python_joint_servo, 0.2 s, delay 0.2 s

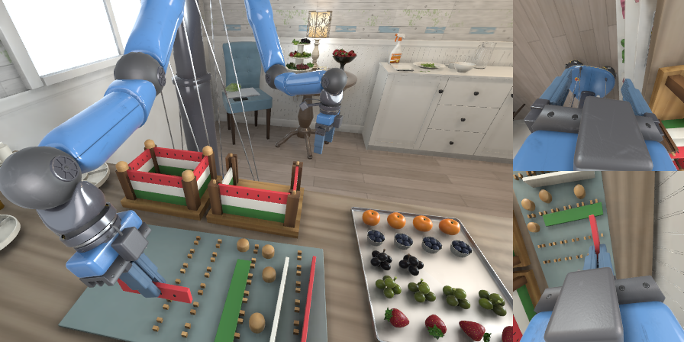R joints 57 55 35 22 -86 -81, 502 -716 161, 35 15 -92, 39 -92 0, 7. L joints -27 26 81 0 -107 27, 532 -15 107, 0 0 -100, 0 -100 0, 94. Torso joints 741. Base. Camera 768 -806 539, -46 68 -57, 83 55 -1
right.servo_j([1.000, 0.953, 0.614, 0.389, -1.504, -1.418])
right.gripper.move(0.007)
left.servo_j([-0.471, 0.453, 1.409, 0.000, -1.863, 0.471])
left.gripper.move(0.094)
torso.move(0.741)
base.move(0.000, 0.000, 0.000)

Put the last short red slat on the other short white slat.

right.servo_j([1.000, 0.964, 0.573, 0.390, -1.476, -1.429])
right.gripper.move(0.000)
left.servo_j([-0.472, 0.453, 1.389, 0.000, -1.842, 0.472])
torso.move(0.764)
